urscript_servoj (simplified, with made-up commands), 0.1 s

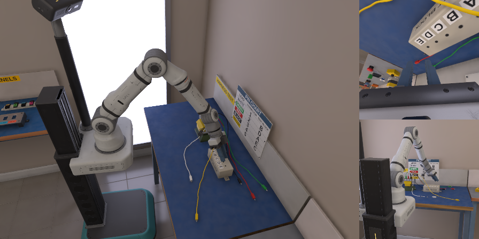R joints 8 35 109 -68 29 88, 627 -186 125, 29 -50 -81, 64 74 -23, 24. Torso joints 568. Base. Camera 274 -946 1047, 12 75 -64, 99 -15 2
servoj([0.1456, 0.6083, 1.9048, -1.1833, 0.5137, 1.5285])
rq_move(199)
set_torso([0.568])
set_base([0.000, 0.000, 0.0000])

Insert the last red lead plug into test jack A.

servoj([0.2166, 0.6813, 1.7610, -0.9776, 0.5310, 1.4156])
set_base([0.000, 0.000, 0.0002])
